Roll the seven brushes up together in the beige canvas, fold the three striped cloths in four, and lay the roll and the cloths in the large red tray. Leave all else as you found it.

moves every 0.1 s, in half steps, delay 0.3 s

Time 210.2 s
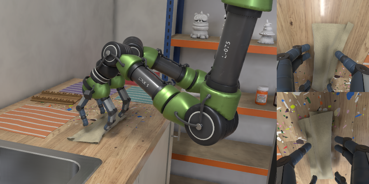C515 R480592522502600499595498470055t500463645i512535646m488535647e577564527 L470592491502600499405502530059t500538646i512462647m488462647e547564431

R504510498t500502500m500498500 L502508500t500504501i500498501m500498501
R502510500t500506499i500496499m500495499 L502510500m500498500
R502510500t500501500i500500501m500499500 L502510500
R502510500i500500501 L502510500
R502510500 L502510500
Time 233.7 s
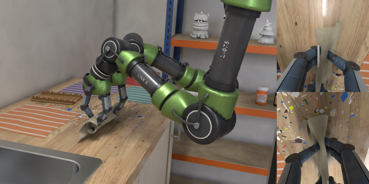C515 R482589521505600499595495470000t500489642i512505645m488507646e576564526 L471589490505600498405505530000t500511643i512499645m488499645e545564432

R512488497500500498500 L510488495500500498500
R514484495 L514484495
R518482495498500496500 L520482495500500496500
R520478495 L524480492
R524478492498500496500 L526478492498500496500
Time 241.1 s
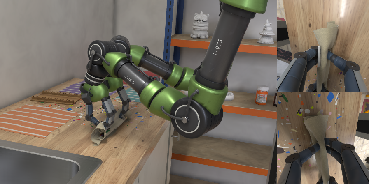C515 R487594519533594490590466472000t500489642i512505645m488507646e567562526 L477593488532594490410534528000t500511643i512499645m488499645e539562437

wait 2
R500500500502500506500 L502500500502500504500
R500502500503500512500 L500502500503500512500
R498504500505500518500 L500504500505500518500
R500504500505500520500 L498504500505500520500
R500504500505500518500 L498502500505500518500
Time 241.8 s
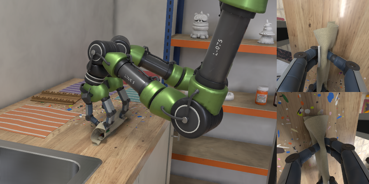C515 R487594519533594490590466472000t500489642i512505645m488507646e567562526 L477593488532594490410534528000t500511643i512499645m488499645e539562437

R500502500505500514500 L500502500505500514500
L500502500
hold
R500500500500500502500
hold
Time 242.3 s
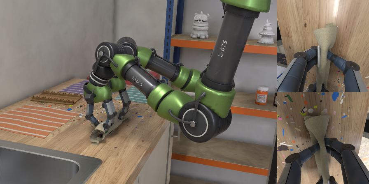C515 R486594519521598493593478471000t500489642i512505645m488507646e573563526 L476594489521598493407522529000t500511643i512499645m488499645e543564434

hold
hold
hold
Rt500511496 Li500511495
Rt500505498i500497497m500495496 Lt500494497i500503497m500502497
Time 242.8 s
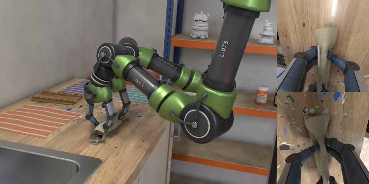C515 R486595520519598494594480471000t500489642i512505645m488507646e574564526 L476595489519598494407520530000t500511643i512499645m488499645e544564433

Rt500492501i500511500m500509499 Lt500507501i500487501m500486501
Rt500483503i500520501m500515500 Lt500517502i500479501m500480501
Rt500480503m500518501 Lt500520503i500473502m500476502
Rt500486502i500516501m500516501 L502498500i500480501m500481501
Rt500494500 Lt500506501i500489500
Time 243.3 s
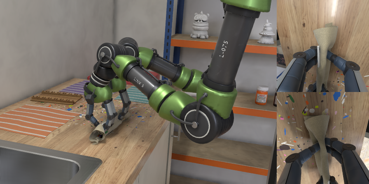C515 R486595520519598494594480471001t500489642i512506645m488508646e574564526 L476595489519598494407520530000t500511643i512498645m488498645e544564433

Rt500499500 Lm500495500
hold
hold
hold
hold
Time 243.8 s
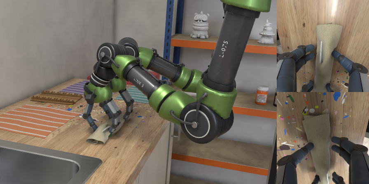C515 R486595520519598494594480471041t500470645i512528646m488528647e574564526 L476595489519598494407520530042t500530646i512471647m488471646e544564433

R502494500500500502500 L502494500500500502500
R502490500500500504500 L502488500500500504500
R502480500502500506500 L502480500502500506500
R504472500503500508500 L504472498503500508500
R504468500503500510500 L504468498503500510500
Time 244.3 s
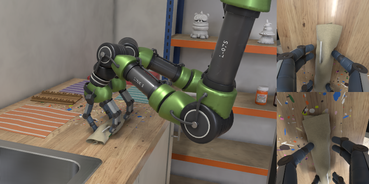C515 R486594520519598494594480471042t500470645i512529646m488529647e574564526 L476595489519598494407520530042t500530646i512471647m488471646e544564433

R504466500503500510500 L504466498503500510500
R504466498505500510500 L502466500503500510500
R502464498505500510500 L502466500503500510500
R502466498503500510500 L502466500503500510500
R502466500503500510500 L504466498503500510500
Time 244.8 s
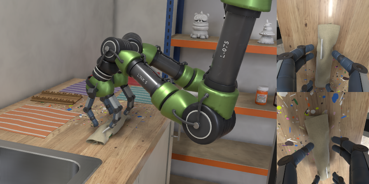C515 R486590520514599495594485471042t500470645i512529646m488529647e575564526 L476590489514599495406515530042t500530646i512471647m488471646e545564432

R504472500503500508500 L504472498503500508500
R504478500503500508500 L504478500502500506500
hold
R502492500
L502498500500500502500
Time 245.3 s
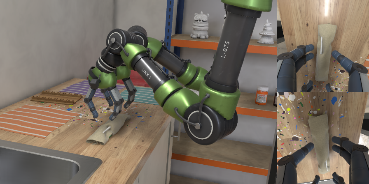C515 R486583520507600498595493471042t500470645i512529646m488529647e576564526 L476583489507600498405507530042t500530646i512471647m488471646e546564432

hold
L502498498
hold
R502500502t500491500i500509500m500509500 L500498496t500508500i500492500m500492500
R505502508t500487500i500513500m500513500 L497500490500498500500t500513500i500487500m500487500
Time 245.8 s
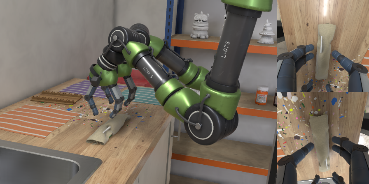C515 R486581520504600498595495470042t500470645i512529646m488529647e577564526 L476581489505600498405505530042t500530646i512471647m488471646e547564432

R505502516500502500500 L495502482
R505504522 L492504476
R508506526500502502500 L492506472500498502500
R508508528500502502500 L490508471
R508510530502502502500 L490510471500496502500
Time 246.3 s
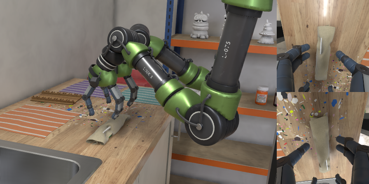C515 R487581521505600498595495470063t500460645i512539646m488539647e577564527 L476581487505600498405505529062t500540646i512461647m488461647e547564431

R508510530502504502500 L490512471
R508514528 L492514472500496502500
R508518528500504502500 L492518472
R508522524500504502500 L492522476502496504500
R507526518502504502500 L495526480
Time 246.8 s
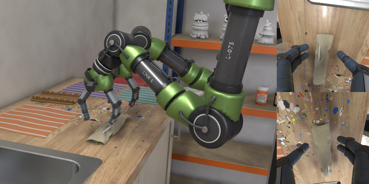C515 R488584527504600499595496468067t500457645i512542646m488542647e580564527 L473584481504600499404504527067t500543646i512458647m488459646e549565429

R505530512 L499530488500496504500
R504534506502502502500 L500532494500498502500
R502534502 L502534498
R502532500 L502534498
R502530498 L502530498
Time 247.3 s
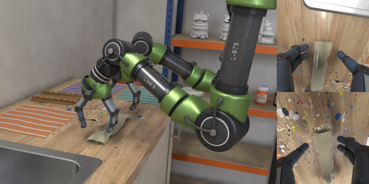C515 R489589531503600500594497466067t500457645i512542646m488542647e584565528 L472589477502600500403502525067t500543646i512458647m488459646e552565426

R502528498 L502528500
R502524500 L502522500
R502520500 L502518500
R502514500 L502514500
R502510500 L502510500
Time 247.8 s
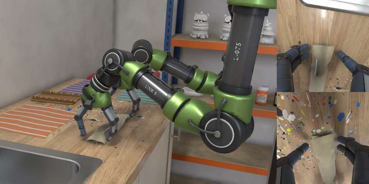C515 R489595531502600500594498466067t500457645i512542646m488542647e586565528 L472595477502600500403502525067t500543646i512458647m488459646e554565424

L502506500
hold
hold
hold
hold
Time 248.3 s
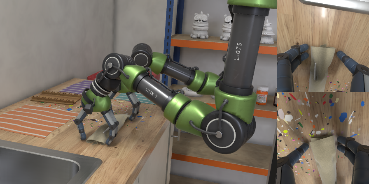C515 R489598532502600500594498466067t500457645i512542646m488542647e587565528 L472598477502600500403502525067t500543646i512458647m488459646e555565424

hold
Rt500505500i500495500m500495500 Lt500496500i500505500m500505500
hold
Rt500505500i500495500m500495500 Lt500495500i500505500m500505500
Rt500505500i500495500m500495500 Lt500495500i500505500m500505500
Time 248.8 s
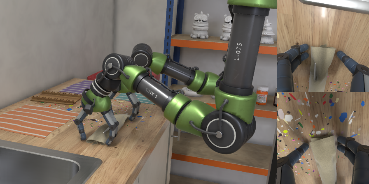C515 R489598532502600500594498466067t500457645i512542646m488542647e587565528 L472598477502600500403502525067t500543646i512458647m488459646e555565424

Rt500505500i500495500m500495500 Lt500495500i500505500m500505500
Rt500505500i500495500m500495500 Lt500495500i500505500m500505500
Rt500505500i500495500m500495500 Lt500494500i500505500m500505500
Rt500505500i500495500m500495500 Lt500494500i500505500m500505500
Rt500505500i500495500m500495500 Lt500494500i500505500m500505500
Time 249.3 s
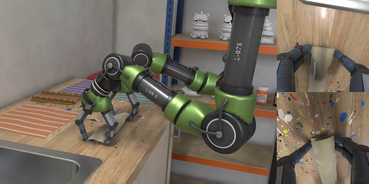C515 R489598532502600500594498466052t500465645i512534646m488534647e587565528 L472598477502600500403502525053t500536646i512466647m488466647e555565424

Rt500505500i500495500m500495500 Lt500494500i500505500m500505500
Rt500505500i500495500m500495500 Lt500494499i500505500m500505500
Rt500505500i500495500m500495500 Lt500494499i500505500m500505500
Rt500505500i500496500m500495500 Lt500494500i500505500m500505500
Rt500505500i500496500m500495500 Lt500495500i500505500m500505500
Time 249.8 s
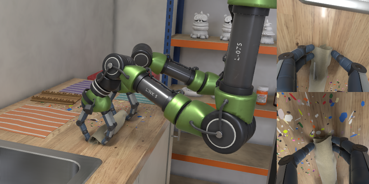C515 R489598532502600500594498466038t500472645i512527646m488528647e587565528 L472598477502600500403502525037t500527646i512473647m488473647e555565424

Rt500505500i500496500m500495500 Lt500495500i500505500m500505500
Rt500505500i500496500m500495500 Lt500495500i500505500m500505500
Rt500505500i500496500m500495500 Lt500495500i500505500m500505500
Rt500505500i500496500m500495500 Lt500495500i500505500m500505500
Rt500505500i500496500m500495500 Lt500495500i500505500m500505500
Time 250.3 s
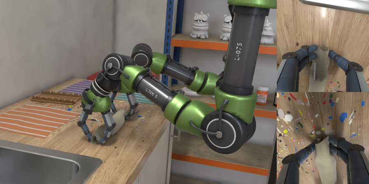C515 R489598532502600500594498466024t500480645i512521646m488521647e587565528 L472598477502600500403502525022t500519645i512480647m488480647e555565424

Rt500505500i500496500m500495500 Lt500495500i500505500m500505500
Rt500505500i500496500m500495500 Lt500495500i500505500m500506500
Rt500505500i500496500m500494500 Lt500495500i500505500m500506500
Rt500505500i500496500m500494500 Lt500495500i500505500m500506500
Rt500505500i500495500m500494499 Lt500494500i500506500m500507500
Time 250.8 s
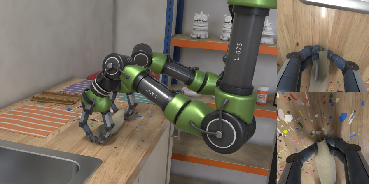C515 R489598532502600500594498466011t500487645i512516646m488514647e587565528 L472598477502600500403502525009t500512646i512487647m488486647e555565424

Rt500506500i500495500m500493499 Lt500494500i500506500m500507499
Rt500506499i500495500m500493499 Lt500493499i500507499m500508498
Rt500507500i500495500 Lt500498499i500508499m500504499
Rt500502499i500494500m500493499 Lt500494498i500505498m500506498
Ri500493499m500497499 Lt500490495i500508496m500509496
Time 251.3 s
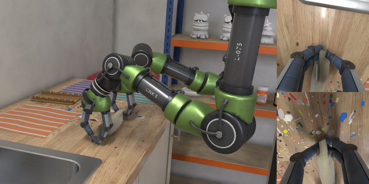C515 R489598532502600500594498466001t500492646i512511647m488509647e587565528 L472598477502600500403502525001t500508647i512491648m488490648e555565424

Ri500492498 Lt500485493i500510495m500512495
Ri500491498 Lt500484492i500512494m500513494
Rt500509496i500495497m500493497
Rt500513495i500492496m500490496 Lt500485493
Rt500516493i500490495m500487495
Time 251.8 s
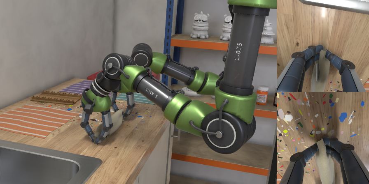C515 R489598532502600500594498466000t500490647i512507648m488508648e587565528 L472598477502600500403502525000t500508647i512492648m488490648e555565424

hold
hold
hold
hold
hold
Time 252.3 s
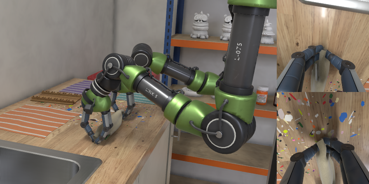C515 R489598532502600500594498466000t500492647i512507647m488507648e587565528 L472598477502600500403502525000t500507647i512493648m488491648e555565424

R500498500 L500498500
R500494500 L500494500
R500490500 L500490500
R500484500 L500484500
R500480500 L500480500
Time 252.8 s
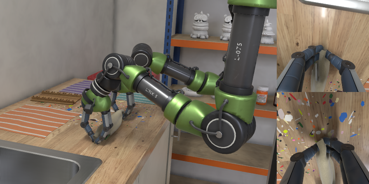C515 R489598532502600500594498466000t500492647i512507647m488507648e587565528 L472598477502600500403502525000t500507647i512493648m488491648e555565424

R498476500 L498476500
R496474500 L496474500
R494472500 L494472500
R492472503 L492472503500498500500
R492472503 L490472503
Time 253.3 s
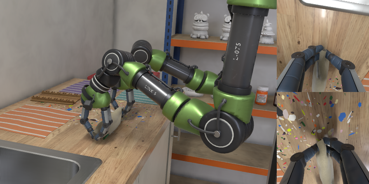C515 R488595532502600500594498466000t500492647i512507647m488507648e586565528 L471595477502600500403502525000t500507647i512493648m488491648e554565424

R490474505500502502500 L490474503500498502500
R488474505 L488474503
R486476505 L486476505
R484476505 L484476505
R484478505 L484478505500498500500
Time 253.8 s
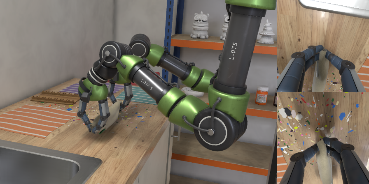C515 R486589532502600500594498465000t500492647i512507647m488507648e583565528 L469589478502600500403502524000t500507647i512493648m488491648e551565426

R484478505500502500500 L482478505
R482478505 L482480505
R480480505 L482480505
R480482507 L480480507500500502500
R478482507500500502500 L480482507
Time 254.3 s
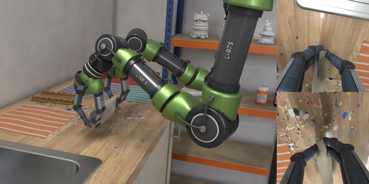C515 R482585533501600500593499464000t500492647i512507647m488507648e578564528 L465585479501600500403501523000t500507647i512493648m488491648e547564429

R478484507 L478484507500498502500
R478484505500502502500 L478484505
R478484505 L478486505
R478486505 L478486505
R480488507 L480488505
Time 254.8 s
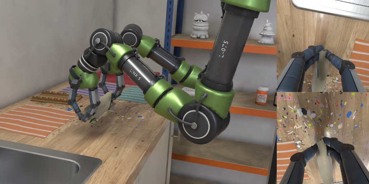C515 R478581535501600500593499464000t500492647i512507647m488507648e572563528 L461581480501600500403501523000t500507647i512493648m488491648e542564432

R482490505 L482490505
R486492505 L486492505
R490494503 L490494505
R494496502
hold
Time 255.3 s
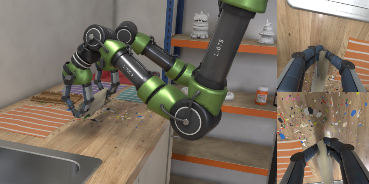C515 R474579536500600500593500463000t500492647i512507647m488507648e567562529 L457579482500600500403501522000t500507647i512493648m488491648e538562435

L500498500
hold
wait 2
R502504500 L502504500
R502510500 L500510500
R500518500 L500518500
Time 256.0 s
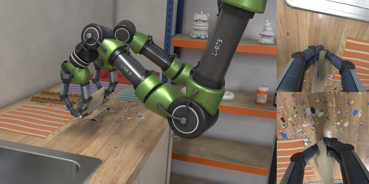C515 R472579537500600500593500463000t500492647i512507647m488507648e565562529 L455579482500600500403500522000t500507647i512493648m488491648e536562436

R498522500 L500522500
R498530500 L498530500
R498534500 L498534500
R498538500 L496538500
R496538502500500498500 L496538500
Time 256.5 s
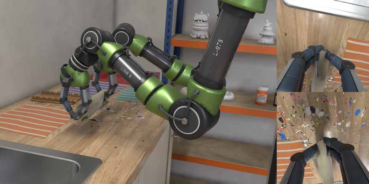C515 R471582537500600500593500463000t500492647i512507647m488507648e566562529 L455582482500600500403501523000t500507647i512493648m488491648e537562435

R496538502 L496538500500498498500
R496538502 L498538500
R498536500 L498536502
R498534500 L498534500
R500528500 L498528500
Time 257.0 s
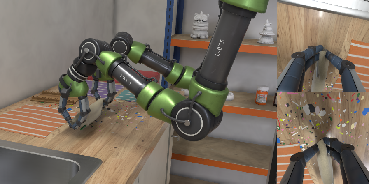C515 R471589537501600500593499463000t500492647i512507647m488507648e568562529 L454589483501600500403501522000t500507647i512493648m488491648e538563434

R500522500 L500522500
R500516500 L500516500
R500512500 L500512500
R500506500
hold
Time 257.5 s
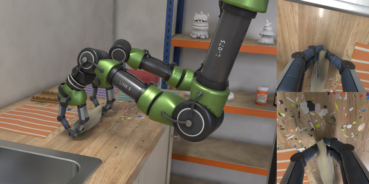C515 R470596537502600500593498463000t500492647i512507647m488507648e569563529 L453596483502600500402502522000t500507647i512493648m488491648e539563434

hold
hold
hold
Rm500489495 Li500511495
Rt500509495i500494496m500494496 Lt500491495i500507496m500508496
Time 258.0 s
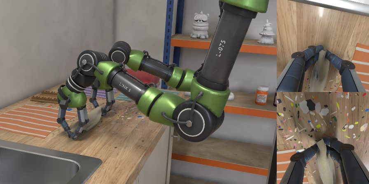C515 R469598537501600500593499463000t500492647i512507647m488507648e569563529 L453598483502600500402502522000t500507647i512493648m488491648e539563434

Rt500499498i500502498m500502498 Lt500501498i500498498m500500498
Rt500492499i500508499m500508499 Lt500508499i500493499m500495499
Rt500491500i500508500m500509500 Lt500509500i500492500m500494499
Rt500491500i500508500m500508500 Lt500509500i500493500m500494500
Rt500496500i500503500m500504500 Lt500504500m500497500
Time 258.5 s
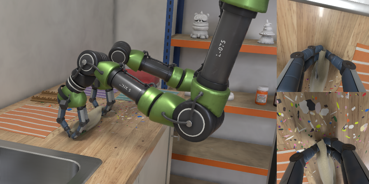C515 R469598537501600500593499463000t500491645i512508646m488508647e569563529 L453598483502600500402502522000t500508646i512492646m488490647e539563434

Rt500499500i500501500m500501500 Lt500501500i500499500
Rt500501500
Rt500503499i500499499m500498499
Rt500506498i500496499m500495499
Rt500508497i500494498m500494498
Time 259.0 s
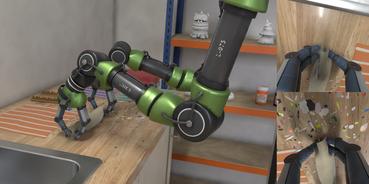C515 R470598537501600500593499463016t500482645i512516646m488516646e569563529 L453598483502600500402502522016t500517645i512484646m488484647e539563434

Rt500506498
Rt500502500i500498500
Rt500499501i500500501m500500501
Rt500498501i500501501m500501501
Rt500498501i500501501
